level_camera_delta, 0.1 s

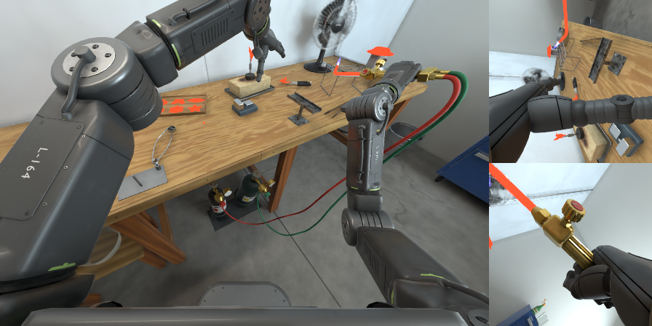R 448 197 479, 85 37 37, 13 -84 53, 0, tips 20 54 91, 17 37 54, 4 34 54, -9 31 49, -18 30 46. L 44 176 574, -29 80 53, -87 1 -49, 81, tips 89 15 58, 23 -120 82, 4 -129 86, -15 -122 82, -33 -103 72. Base. Head 0 49. Camera 1239, 0 75 66, 100 0 0

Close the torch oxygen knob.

R498499501499500500500t501510493i500501498m500501500r499504498l500502497 L499500501500500500500t500500500i500500500m500500500r500499499l500501500 B500500500
